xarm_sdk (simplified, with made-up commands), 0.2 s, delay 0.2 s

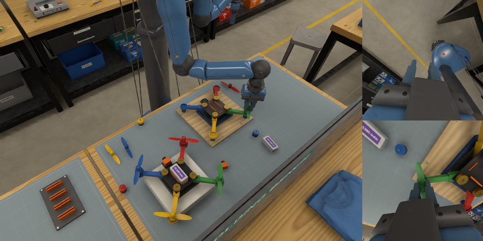R 446 -188 882, 0 0 -100, -97 -26 -1, 17. L 191 480 910, 0 0 -100, 18 -98 0, 33. Base. Camera 437 -993 1720, -23 58 -78, 93 38 0
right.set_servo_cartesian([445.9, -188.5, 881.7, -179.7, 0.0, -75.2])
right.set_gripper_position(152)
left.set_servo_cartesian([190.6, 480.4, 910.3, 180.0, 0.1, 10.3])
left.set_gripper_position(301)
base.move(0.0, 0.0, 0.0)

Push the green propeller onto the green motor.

right.set_servo_cartesian([446.0, -188.4, 881.4, -179.7, 0.1, -75.2])
right.set_gripper_position(388)
left.set_servo_cartesian([190.7, 480.2, 910.1, 180.0, 0.1, 10.3])
